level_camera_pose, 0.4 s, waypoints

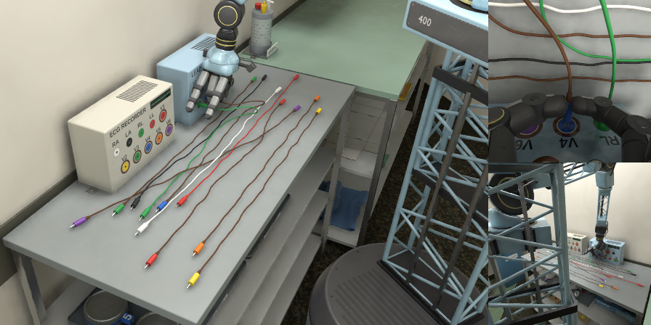R -54 744 1382, -11 99 -7, -40 -11 -91, 2, tips 0 -15 157, 30 122 159, 0 11 159, -30 126 155. Base. Camera 790, 2 57 82, 100 -4 0
R487686596489599493460489409002t500500500i500500500m500500500r500500500 B500500500

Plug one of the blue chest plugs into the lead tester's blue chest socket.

R484685597484599495463489408000t500521485i500504496m500466473
